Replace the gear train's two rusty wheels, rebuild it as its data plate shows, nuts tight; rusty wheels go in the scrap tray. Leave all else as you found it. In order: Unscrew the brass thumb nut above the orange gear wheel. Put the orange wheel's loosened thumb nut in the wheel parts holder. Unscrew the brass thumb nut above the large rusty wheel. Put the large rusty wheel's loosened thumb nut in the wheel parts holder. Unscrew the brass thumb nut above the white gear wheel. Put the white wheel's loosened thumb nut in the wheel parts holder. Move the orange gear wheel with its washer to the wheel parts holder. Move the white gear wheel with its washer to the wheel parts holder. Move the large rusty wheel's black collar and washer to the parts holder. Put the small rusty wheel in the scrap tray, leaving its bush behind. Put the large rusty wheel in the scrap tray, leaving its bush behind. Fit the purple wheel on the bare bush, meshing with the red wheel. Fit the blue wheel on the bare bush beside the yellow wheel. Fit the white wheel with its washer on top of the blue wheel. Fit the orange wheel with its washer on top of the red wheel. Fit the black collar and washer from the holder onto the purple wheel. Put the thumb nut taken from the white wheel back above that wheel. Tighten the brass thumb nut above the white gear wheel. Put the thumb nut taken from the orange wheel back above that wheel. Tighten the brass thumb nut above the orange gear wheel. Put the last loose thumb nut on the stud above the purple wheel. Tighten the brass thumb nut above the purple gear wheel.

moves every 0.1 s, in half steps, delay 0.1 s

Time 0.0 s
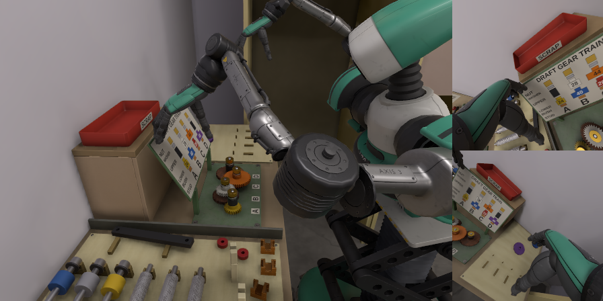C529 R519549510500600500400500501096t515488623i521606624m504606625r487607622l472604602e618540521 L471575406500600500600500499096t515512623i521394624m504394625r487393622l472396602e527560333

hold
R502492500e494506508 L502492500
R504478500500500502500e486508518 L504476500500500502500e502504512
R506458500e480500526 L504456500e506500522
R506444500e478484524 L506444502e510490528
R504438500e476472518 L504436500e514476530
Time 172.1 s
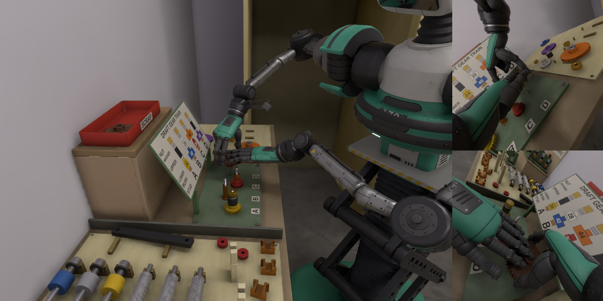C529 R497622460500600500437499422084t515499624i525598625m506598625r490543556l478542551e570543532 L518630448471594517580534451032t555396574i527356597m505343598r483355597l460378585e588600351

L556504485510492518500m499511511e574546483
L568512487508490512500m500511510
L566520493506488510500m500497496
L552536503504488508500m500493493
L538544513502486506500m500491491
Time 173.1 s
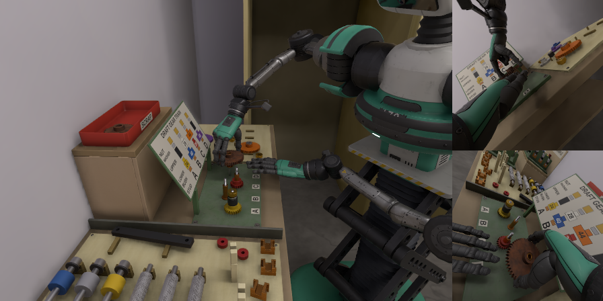C529 R497622460499600499437499422084t515499624i525598625m506599625r490543556l478542551e569543532 L531644450450585519579553469030t555396574i527356597m504347602r483355597l460378585e613615356

L500498500
hold
L496500502
L468502510500500502500
R502494498 L440504521502498504500
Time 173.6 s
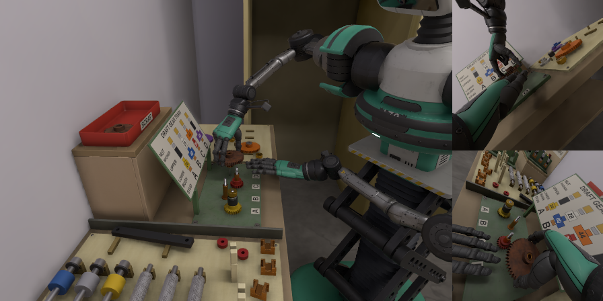C529 R497622460499600500437499422084t515499624i525598625m506599625r490543556l478542551e569543532 L531644451450585519579553469030t555396574i527356597m504347602r483355597l460378585e613615357

L424506527504498508500
R500494500 L432506527504498510500
L456504517500500502500
L484504504496500490500
R502492500 L502504496492500480500
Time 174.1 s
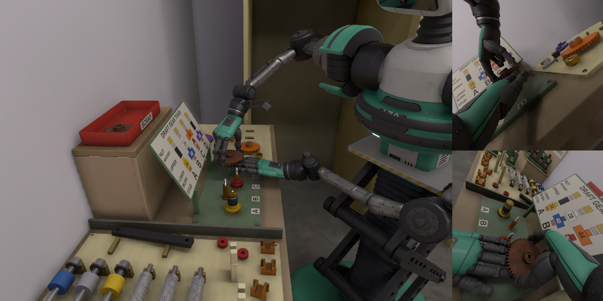C529 R497621460499600500437499422084t515499624i524598625m506599625r490543556l478542551e570543532 L516645456447583519577556471030t555396574i527356597m506347602r481354597l460378585e606612366

R500488500 L508504496492500474500r501501502
R500482500 L508504496490498472500r501503503
R500476500 L506506496492500474500m497503504r502503504e476488502
R500474500 L504508496492500478500
R500474500 L504508496494500480500m497505506r503505506
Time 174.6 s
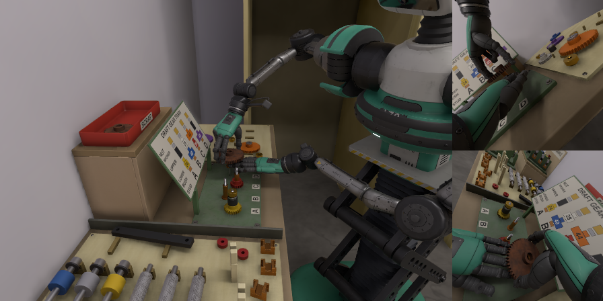C529 R497619460499600500437499422084t515499624i524598625m506599625r490543556l478542551e570543532 L518645455461591514585542468032t555396574i527356597m506343597r481351592l460378585e602610367

R500474498 L504508496m496505507
R500476500 L506506496m496506507r504506508
R502486500 L516490494m496504504r503504504
R502494500 L530478488m495505504r504503503
R502498498 L548464481502500504500m495501501r503501500
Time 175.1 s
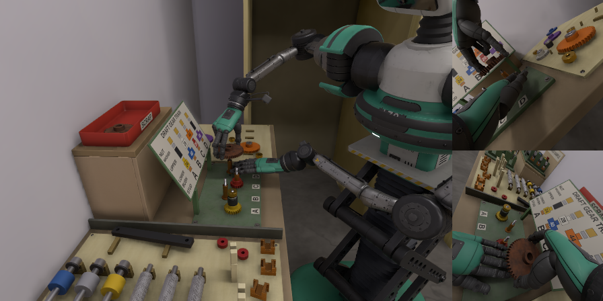C529 R497615460499600499437499422084t515499624i524598625m506599625r490543556l478542551e572542532 L521645455468594512588535467028t555396574i527356597m505350606r483359601l460378585e601610366

L556452475504502510500r500497497
L558444471506506514500m501496496r498496496
L552444467504510514500m503497496e523506438
L541450463504512512500m503497497e515500436
L529460464504512510500e511496440
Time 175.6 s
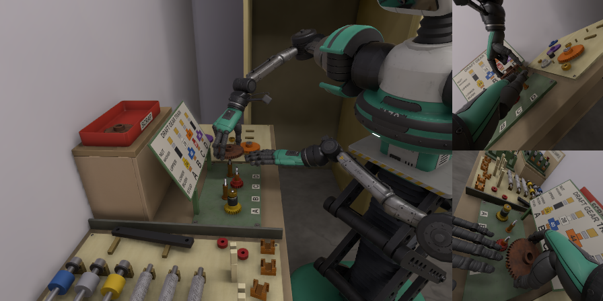C529 R497616460499600499437499422084t515499624i524598625m506599625r490543556l478542551e572542532 L533633448460590517583544464029t555396574i527356597m503348603r483356598l460378585e608613355

L516476476
L506490490
hold
hold
R498476500 L504500480500502500500
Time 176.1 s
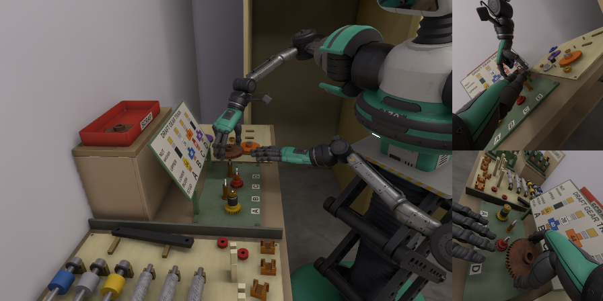C529 R497616460499600499437499422084t515499624i524598625m506599625r490543556l478542551e572542532 L536629444457588520579547462030t555396574i527356597m504347602r483355598l460378585e610612347

R494454500 L509500456
R486424498 L515502428500504500500
R480404496500498500500 L521504412500506500500e531476410
R472388498 L522504400500508500500e536464395
R468384498 L524504398500508500500e542454395
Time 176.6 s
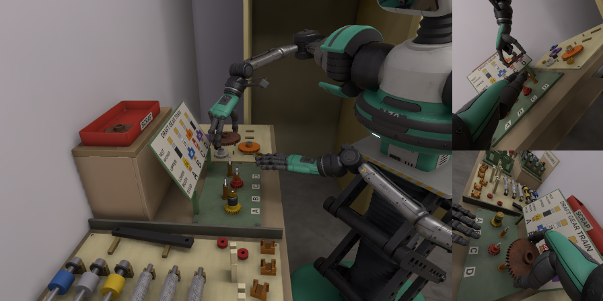C529 R493598459499600499438499422084t515499624i524598625m506599625r490543556l478542551e572543532 L539629427458588522578547458030t555396574i527356597m504347602r483355598l460378585e616608329

R464384499 L524504398500510498500
R462386497500498500500 L524504398500510498500
R452394497 L524504398500510498500
R438404495 L526502400500510500500
R418422493500498500500 L528502400500512500500
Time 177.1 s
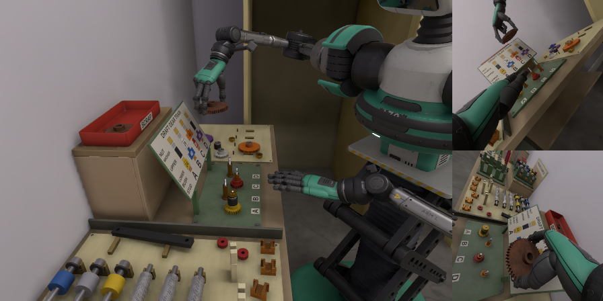C529 R483574459499600499438499421084t515499624i524598625m506599625r490543556l478542551e563543530 L545630404460588525574547452030t555396574i527356597m504347602r483355598l460378585e627596310

R402444493 L528502400500512500500
R390468494 L528502398500510498500
R386486492t504547494i497473501 L530500398500510498500
R384494492500498502500 L534498397500510498500
R384496492e417496431 L534494399500508500500
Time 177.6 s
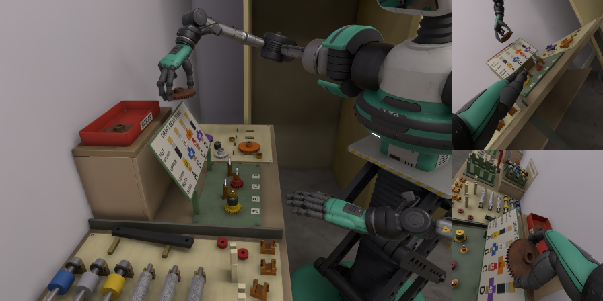C529 R455564457501600499440499420084t515499624i524598625m506598625r490543556l478542551e536543516 L554630377463588529569547445030t555396574i527356597m504347602r483355598l460378585e645570294

R386496492e423488425 L535492403502506500500
R390496492 L533492409502506500500
R396502494 L527494426500506498500e532442498
R402512493 L521496446e528466504
R430526497502498502500 L516502470
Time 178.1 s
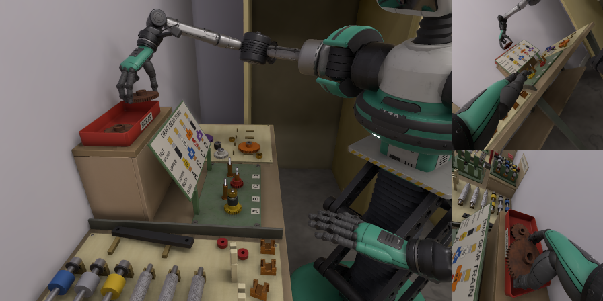C529 R430565455501600498440499420084t515499624i524598625m506598625r490543556l478542551e521540499 L560628358464588531566548442030t555396574i527356597m504347602r483355598l460378585e653554292

R464536499
R488540502502500504500
R498540502
R500536504
R502532500 L502500500500502500500
